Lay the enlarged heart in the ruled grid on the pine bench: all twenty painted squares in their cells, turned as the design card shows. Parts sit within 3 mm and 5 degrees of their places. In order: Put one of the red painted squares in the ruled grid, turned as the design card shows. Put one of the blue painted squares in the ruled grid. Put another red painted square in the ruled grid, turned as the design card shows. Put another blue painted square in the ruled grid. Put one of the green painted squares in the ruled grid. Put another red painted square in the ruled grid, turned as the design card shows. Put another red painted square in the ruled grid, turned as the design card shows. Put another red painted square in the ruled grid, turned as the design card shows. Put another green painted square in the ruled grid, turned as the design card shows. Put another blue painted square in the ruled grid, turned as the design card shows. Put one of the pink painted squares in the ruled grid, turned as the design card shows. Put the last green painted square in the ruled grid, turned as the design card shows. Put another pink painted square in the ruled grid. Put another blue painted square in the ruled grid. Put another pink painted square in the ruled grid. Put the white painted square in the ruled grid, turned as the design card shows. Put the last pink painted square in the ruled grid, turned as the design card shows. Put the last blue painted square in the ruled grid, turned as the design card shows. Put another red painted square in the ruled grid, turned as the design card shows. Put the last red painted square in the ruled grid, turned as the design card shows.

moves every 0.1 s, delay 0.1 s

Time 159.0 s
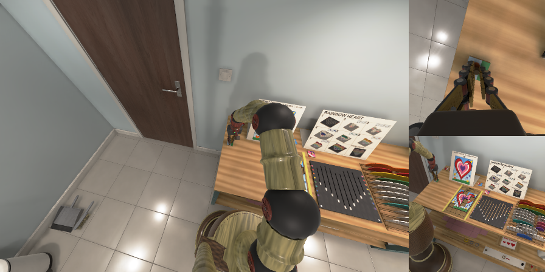C556 R550720385500600500599500514009e549576310

R518471478500507500500
R531478463500514500500
R538486455500521500500
R540493453499526500500
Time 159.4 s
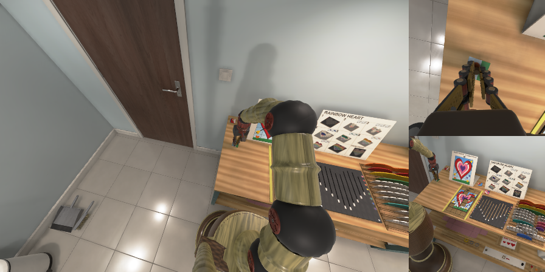C556 R559710374500600501600500499009e553566302

R540498452499529500500
R540499452499530500500
R541499452499529499500
R541499452499529499500
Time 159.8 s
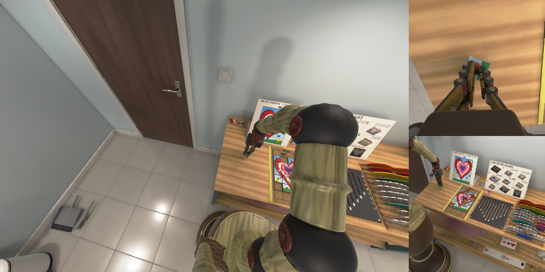C556 R576709354499600501591501458009e561558291

R541499452499530499500
R540499451499530500500
R540499451499529500500
R541499451499529499500
